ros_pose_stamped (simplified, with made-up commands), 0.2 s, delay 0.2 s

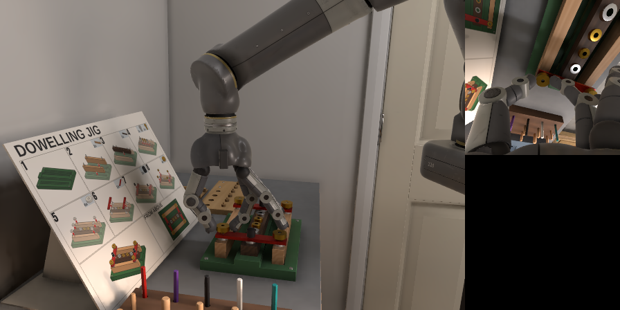R 616 -25 947, -3 1 -100, -99 10 3, 23, tips 0 -23 175, 30 117 164, 0 22 178, -30 111 167. Base. Camera 743 673 1243, -20 -95 -23, -98 20 2
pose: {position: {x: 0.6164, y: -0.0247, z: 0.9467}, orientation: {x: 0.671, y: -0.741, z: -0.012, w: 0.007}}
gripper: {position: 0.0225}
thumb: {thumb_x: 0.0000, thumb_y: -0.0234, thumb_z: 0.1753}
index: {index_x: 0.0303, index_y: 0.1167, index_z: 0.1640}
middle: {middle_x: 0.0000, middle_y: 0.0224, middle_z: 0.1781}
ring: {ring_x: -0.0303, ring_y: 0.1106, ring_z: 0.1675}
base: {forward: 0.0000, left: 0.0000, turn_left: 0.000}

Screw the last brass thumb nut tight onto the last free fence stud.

pose: {position: {x: 0.6157, y: -0.0243, z: 0.9466}, orientation: {x: 0.877, y: -0.480, z: -0.017, w: 0.000}}
gripper: {position: 0.0294}
thumb: {thumb_x: 0.0000, thumb_y: -0.0268, thumb_z: 0.1755}
index: {index_x: 0.0303, index_y: 0.1169, index_z: 0.1640}
middle: {middle_x: 0.0000, middle_y: 0.0265, middle_z: 0.1782}
ring: {ring_x: -0.0303, ring_y: 0.1108, ring_z: 0.1671}
